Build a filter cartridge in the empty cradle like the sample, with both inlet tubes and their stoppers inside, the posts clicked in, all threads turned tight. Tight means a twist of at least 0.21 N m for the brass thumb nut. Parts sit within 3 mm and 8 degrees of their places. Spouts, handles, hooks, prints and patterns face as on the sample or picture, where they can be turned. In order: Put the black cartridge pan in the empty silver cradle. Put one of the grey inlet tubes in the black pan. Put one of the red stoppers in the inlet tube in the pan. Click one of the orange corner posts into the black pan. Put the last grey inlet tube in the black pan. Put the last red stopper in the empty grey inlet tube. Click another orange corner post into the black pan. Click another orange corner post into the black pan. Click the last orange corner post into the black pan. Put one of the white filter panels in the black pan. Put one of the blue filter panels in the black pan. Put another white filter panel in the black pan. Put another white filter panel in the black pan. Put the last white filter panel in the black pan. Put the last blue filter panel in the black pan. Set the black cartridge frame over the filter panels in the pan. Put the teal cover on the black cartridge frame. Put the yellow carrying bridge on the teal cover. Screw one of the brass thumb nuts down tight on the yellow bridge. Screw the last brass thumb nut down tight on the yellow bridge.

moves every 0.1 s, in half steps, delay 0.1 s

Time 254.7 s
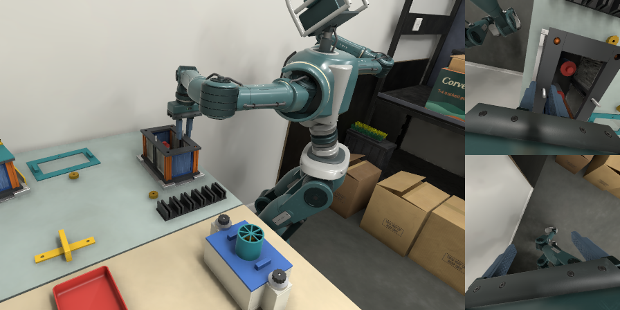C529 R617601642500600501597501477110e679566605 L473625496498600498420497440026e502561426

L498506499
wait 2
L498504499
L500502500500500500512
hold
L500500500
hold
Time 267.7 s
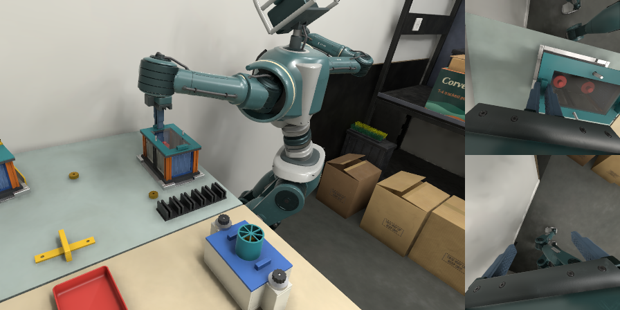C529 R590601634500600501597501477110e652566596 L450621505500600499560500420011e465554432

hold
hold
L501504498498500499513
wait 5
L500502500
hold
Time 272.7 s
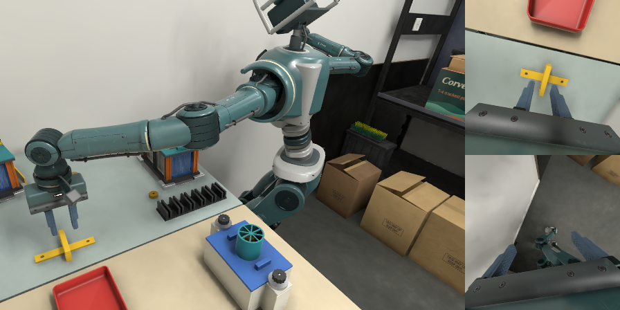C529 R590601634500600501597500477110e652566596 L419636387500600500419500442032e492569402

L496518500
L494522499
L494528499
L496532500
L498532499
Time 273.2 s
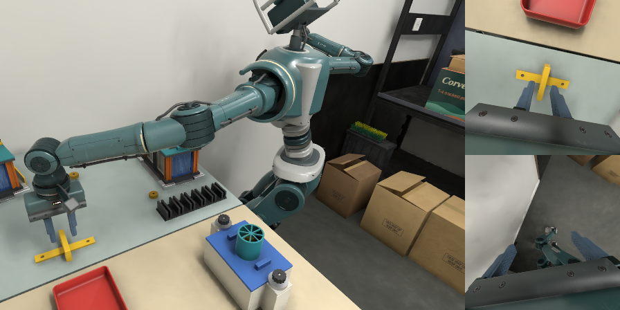C529 R590601634500600501597500477110e652566596 L418642386500600500418500442032e490570403

L500530500
L500522500
L500512500
hold
hold
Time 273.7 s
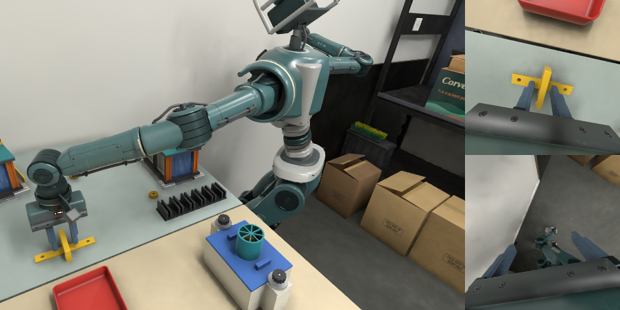C529 R590601634500600501597500477110e652566596 L418648386500600500418500442032e488571405

L500500500500502500468
hold
hold
hold
hold
hold
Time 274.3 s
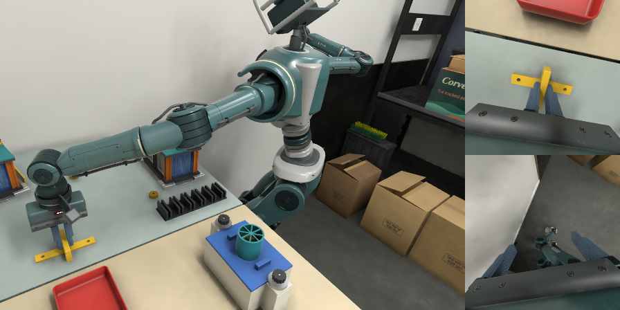C529 R590601634500600501597500477110e652566596 L418648386500600500418500443011e488571405

hold
hold
L502488504
L506474510
L511460525
L519450539500498500500
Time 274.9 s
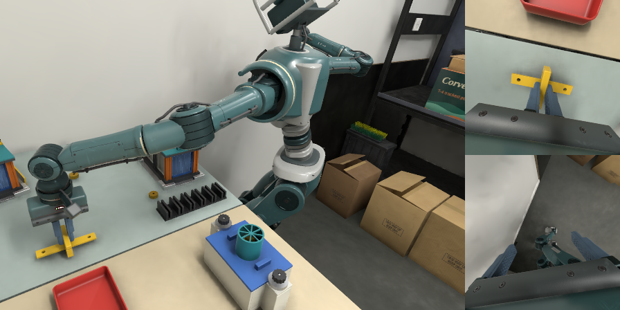C529 R590601634500600501597500477110e652566596 L419643389500600500418500443011e491570402

L526446557
L533448570
L536452577
L540456582
L541458584
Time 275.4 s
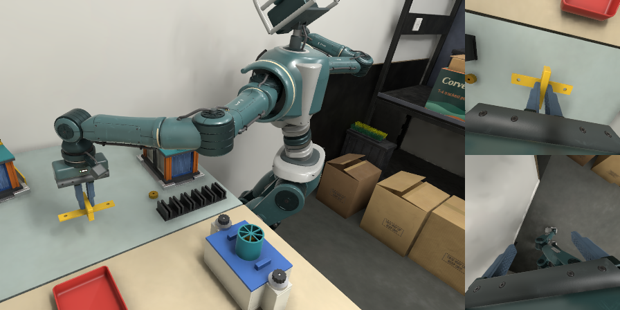C529 R590601634500600501597500477110e652566596 L428629408500600499418499442011e503570396

L541460587
L541464587501498498500
L542466590
L541468587
L542468590503500499500
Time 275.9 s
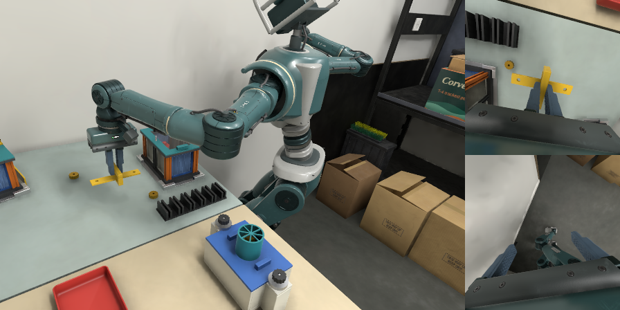C529 R590601634500600501597500477110e652566596 L438620430500600499419499442011e505570395

L542470590
L542472590
L540474589
L542474590501498498500
L542476590
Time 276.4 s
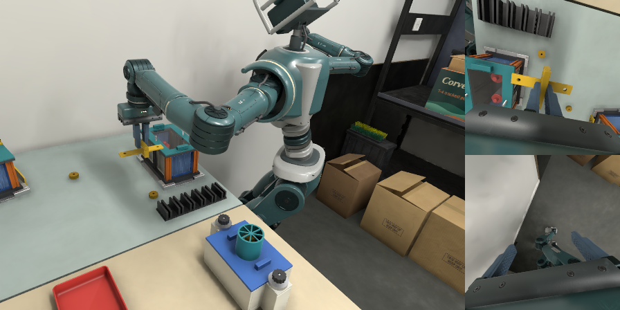C529 R590601634500600501597500477110e652566596 L451611457500600500419500441011e498568399

Re498500499 L540480589e450482529
L541484587e449476535
L538490581e451476536
L531500569
L526506557
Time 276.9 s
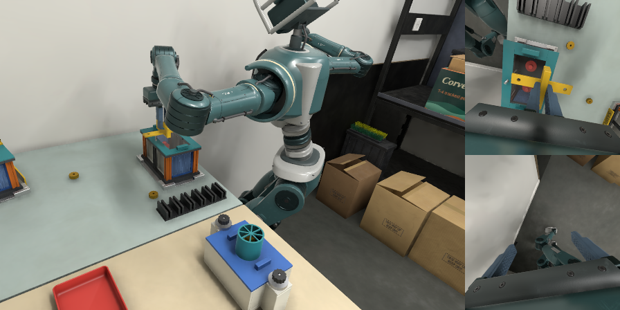C529 R590601634500600501597500477110e652567596 L461607479500600499419500441011e484563408

L519510539503500499500
L510510522
L504506509
hold
hold
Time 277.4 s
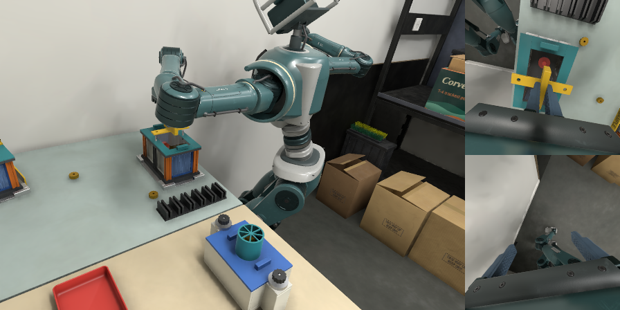C529 R590601634500600501597500477110e652566596 L464609485500600501419501441011e480562411

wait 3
L495506509
L493512517497500501500
L493510512
L498506503
L501504498
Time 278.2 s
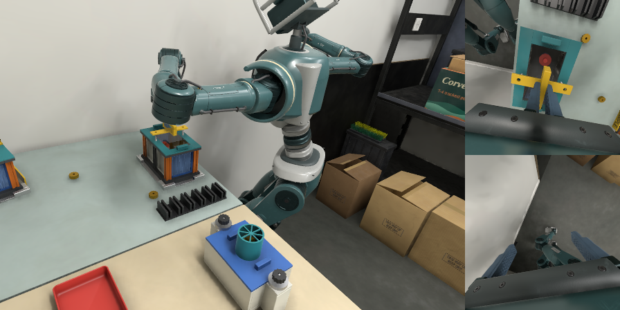C529 R590601634500600501597500477110e652566596 L463611488500600499419500441011e478562414

L501504498
L500506500
L500506500
L500504500
L500506500
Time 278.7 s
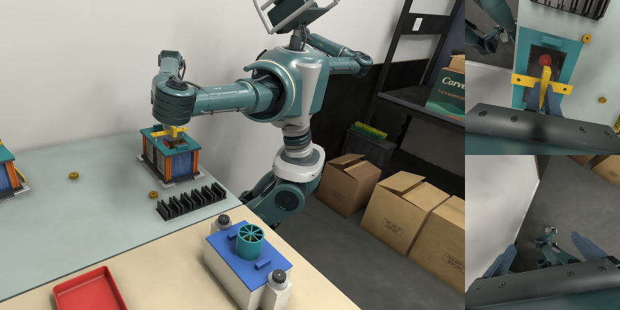C529 R590601634500600501597500477110e652566596 L463613487500600499419500441011e478562414

L500508500
L500506500
hold
L500502500
hold
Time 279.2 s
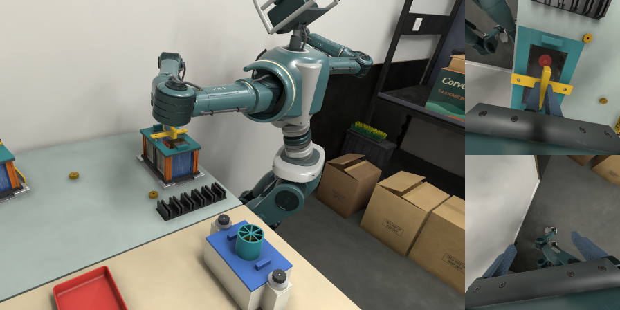C529 R590601634500600501597500477110e652566596 L463614487500600499419500441011e478562414

hold
L500506500
L500512500
L500516500
L500514500
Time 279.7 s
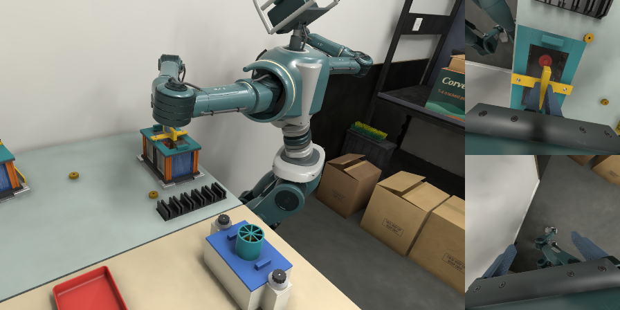C529 R590601634500600501597500477110e652566596 L463616487500600499419500441011e478563413

L500510500
L500506500
hold
hold
L500504500500498500513
hold
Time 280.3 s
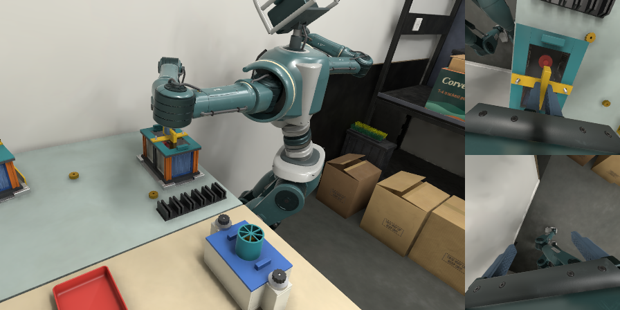C529 R590601634500600501597501477110e652566596 L463618487500600500420500440012e478564413

hold
hold
hold
hold
L500484500
L499468497
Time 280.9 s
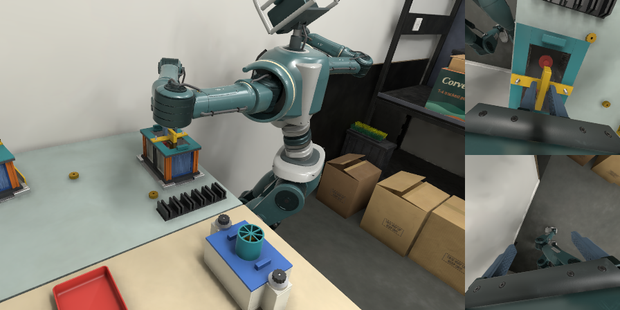C529 R590601634500600501597500477110e652566596 L463617487500600500420500440024e478563413

L499452490502496501500
L496442475502490501522
L495440453500486500500
L493446433498484499500
L491464418500484500500
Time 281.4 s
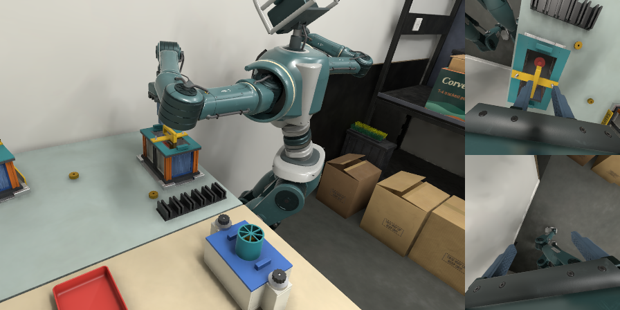C529 R590601634500600501597500477110e652566596 L462602478500600500426500433046e485563407

L490488411500482500500
L489512408498482499500
L489534412498482499500
L493556426498482499500
L494572436500482500500e562526478
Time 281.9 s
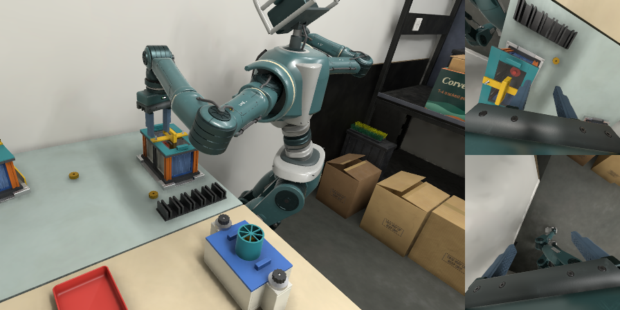C529 R590601634500600501597501477110e652566596 L459607454501600500439501421046e504570396

Re501496498 L496582451500484500500e552522482
L496588463499482502500e539514488
L496590475499482502500e525504494
L497586485500484500500e510502499
L500576493500488500500
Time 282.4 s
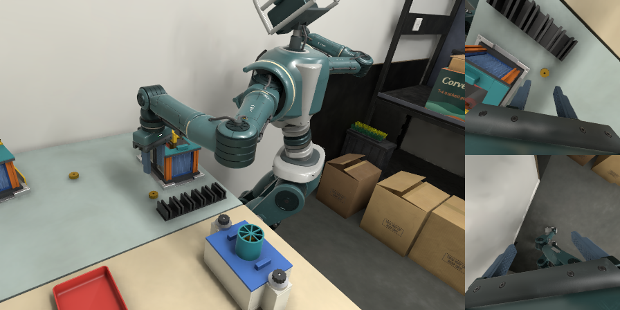C529 R590601634500600501597501477110e652566596 L458631445501600500452501412046e513573393

L500562496500490500500
L501544498500492500500
L500526500
L500510500499498502500
hold
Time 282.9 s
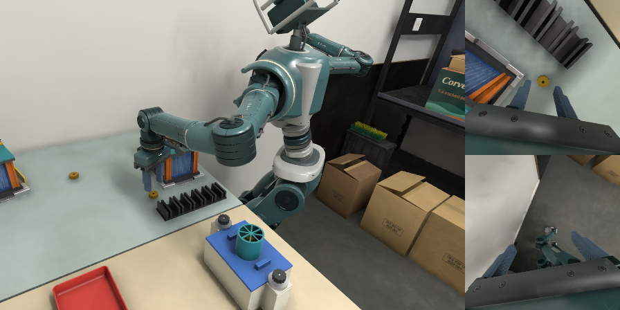C529 R590601634500600501597500477110e652566596 L458642444500600500458500409046e512572393

hold
hold
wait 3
L498516499
L497532498
L498540499
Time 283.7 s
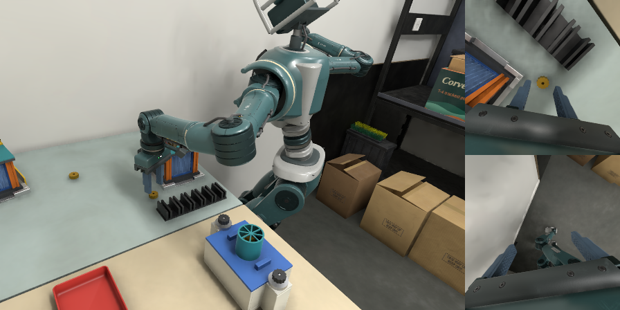C529 R590601634500600501597500477110e652566596 L458645444500600500458500409046e511572393

L497538501
L499528502
L500514500
L501506498
hold
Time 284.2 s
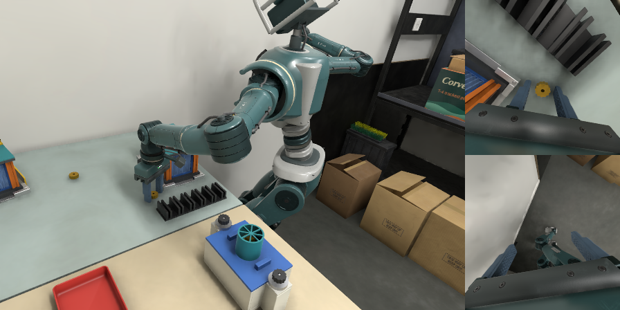C529 R590601634500600501597500477110e652566596 L458652444500600500458500409046e509571394

hold
L499500502502500501460
L499500502502500501460
L500500500500500500460
L500498500500500500464
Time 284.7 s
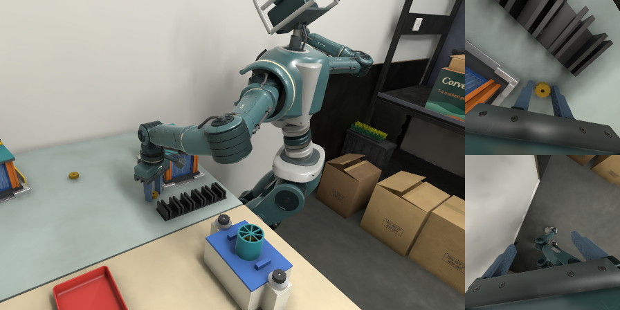C529 R590601634500600501597500477110e652566596 L458652444500600500458500409027e509571394

hold
L500500500
hold
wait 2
L498486499500498500500
L497472498500494500500
